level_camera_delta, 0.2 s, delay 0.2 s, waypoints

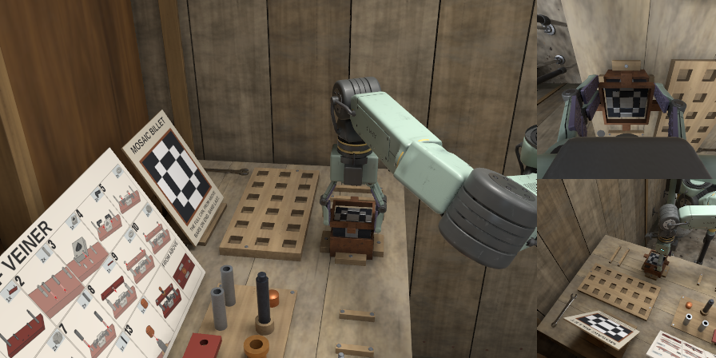R 137 588 902, 0 100 -1, -98 0 19, 84. Base. Camera 675, -2 48 88, 100 4 0

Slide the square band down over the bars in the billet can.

R500515500500500500490 B500500500
